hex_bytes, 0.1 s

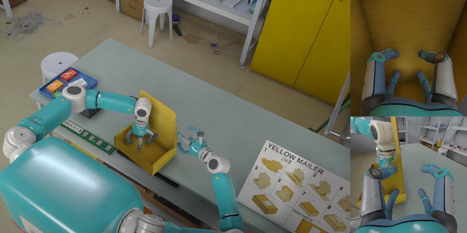R 138 1101 902, -56 21 80, 67 68 30, 66, tips 0 -39 123, 40 0 123, 0 40 123, -40 0 123. L -61 1254 982, -7 99 -9, 11 -8 -99, 57, tips 0 35 123, 34 0 123, 0 -35 123, -36 0 123. Base. Camera 2072, 6 73 68, 100 -9 0

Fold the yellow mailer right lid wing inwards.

7F57D186980B7EA83176D80080080080080080080080080080080080080080080080080080084780080080080D800801800800800800800800800800800
